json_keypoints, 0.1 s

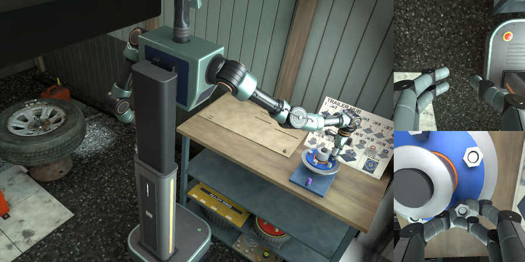R 482 -645 977, 0 0 -100, 100 1 0, 0, tips 0 -9 144, 12 17 147, -12 -3 140. L 104 329 660, -2 12 -99, -8 -99 -12, 30, tips 0 24 145, 12 -23 147, -12 -23 147. Base. Camera -906 -781 2028, 64 45 -62, 61 -79 6
{"right": {"points": [481.3, -645.8, 1096.7, 471.8, -645.5, 976.7, 491.8, -645.3, 976.8], "thumb": [0.0, -9.4, 143.7], "index": [11.5, 16.5, 147.1], "middle": [-11.5, -2.5, 140.0]}, "left": {"points": [106.3, 314.1, 778.8, 102.3, 304.4, 656.7, 106.4, 353.4, 662.7], "thumb": [0.0, 24.0, 145.4], "index": [11.5, -22.7, 146.7], "middle": [-11.5, -22.7, 146.7]}, "base": [0.0, 0.0, 0.000]}

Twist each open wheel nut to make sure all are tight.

{"right": {"points": [482.4, -644.8, 1096.8, 472.6, -644.8, 976.7, 492.6, -644.5, 976.8], "thumb": [0.0, 7.6, 134.7], "index": [11.5, -4.5, 138.1], "middle": [-11.5, 0.0, 141.8]}, "left": {"points": [106.6, 314.2, 778.6, 102.5, 304.5, 656.5, 106.7, 353.6, 662.6], "thumb": [0.0, 24.3, 145.5], "index": [11.5, -23.0, 146.8], "middle": [-11.5, -23.0, 146.8]}, "base": [-0.1, -0.1, 0.000]}
